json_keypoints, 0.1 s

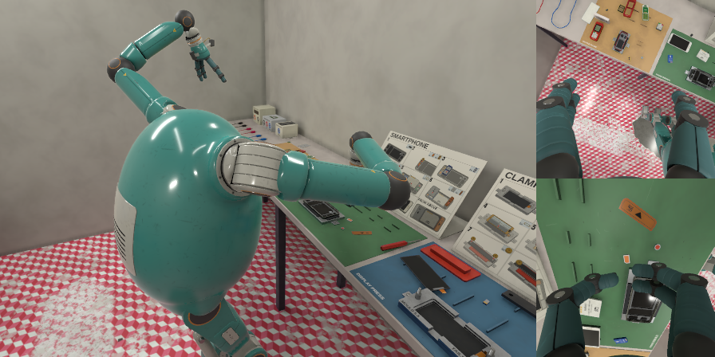R 515 -126 79, 3 4 -100, -100 5 -3, 16, tips 0 -17 130, 12 16 131, -12 16 131. L 311 500 477, 42 6 -91, 14 -99 1, 126, tips 0 75 145, 12 -74 147, -12 -74 147. Base. Camera -296 -726 626, 53 74 -42, 81 -59 -2
{"right": {"points": [511.2, -130.3, 198.6, 533.1, -126.9, 79.3, 497.1, -125.2, 78.2], "thumb": [0.0, -17.4, 129.5], "index": [11.5, 15.8, 130.6], "middle": [-11.5, 15.6, 130.6]}, "left": {"points": [260.6, 493.5, 585.9, 321.6, 427.9, 477.7, 300.5, 572.5, 476.8], "thumb": [0.0, 75.2, 145.4], "index": [11.5, -74.1, 146.5], "middle": [-11.5, -74.1, 146.5]}, "base": [0.0, 0.0, 0.000]}

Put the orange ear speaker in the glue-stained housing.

{"right": {"points": [514.9, -118.4, 169.7, 532.2, -117.8, 49.6, 496.1, -119.1, 49.9], "thumb": [0.0, -17.4, 130.0], "index": [11.5, 15.9, 130.9], "middle": [-11.5, 15.9, 130.8]}, "left": {"points": [260.4, 493.4, 586.0, 321.5, 427.7, 477.9, 300.4, 572.3, 476.8]}, "base": [-0.1, -0.1, 0.000]}
